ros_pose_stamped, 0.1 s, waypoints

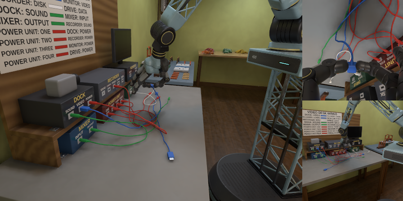R 727 -17 152, 9 -38 -92, 99 14 4, 13, tips 0 -20 158, 30 94 176, 0 16 161, -30 95 176. Camera 847 884 421, -12 -93 -35, -99 12 2
pose: {position: {x: 0.7265, y: -0.0166, z: 0.1521}, orientation: {x: 0.646, y: 0.737, z: -0.114, w: 0.161}}
gripper: {position: 0.0134}
thumb: {thumb_x: 0.0000, thumb_y: -0.0205, thumb_z: 0.1576}
index: {index_x: 0.0303, index_y: 0.0945, index_z: 0.1763}
middle: {middle_x: 0.0000, middle_y: 0.0162, middle_z: 0.1608}
ring: {ring_x: -0.0303, ring_y: 0.0947, ring_z: 0.1763}

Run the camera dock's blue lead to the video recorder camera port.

pose: {position: {x: 0.7535, y: 0.0065, z: 0.1599}, orientation: {x: 0.586, y: 0.786, z: -0.101, w: 0.170}}
gripper: {position: 0.0003}
thumb: {thumb_x: 0.0000, thumb_y: -0.0017, thumb_z: 0.1464}
index: {index_x: 0.0303, index_y: 0.0941, index_z: 0.1765}
middle: {middle_x: 0.0000, middle_y: -0.0148, middle_z: 0.1395}
ring: {ring_x: -0.0303, ring_y: 0.0940, ring_z: 0.1761}
